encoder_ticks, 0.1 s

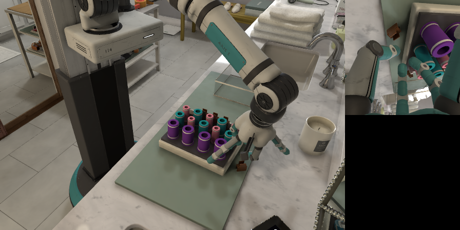R joints 0 65 55 10 75 -150, 704 41 104, -26 18 -95, -78 54 31, 24, tips 0 -20 146, 112 -36 129, 12 16 146, -12 16 146, -111 -36 131. Torso joints 771. Base. Camera 970 -501 672, -57 54 -62, 69 73 0
2052,2783,2676,2167,2905,346,24,0,-20,146,112,-36,129,12,16,146,-12,16,146,-111,-36,131,771,0,0,2048

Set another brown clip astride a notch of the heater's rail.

2058,2829,2633,2173,2905,351,23,0,-20,147,113,-36,130,12,16,146,-12,16,146,-114,-37,128,771,0,0,2048
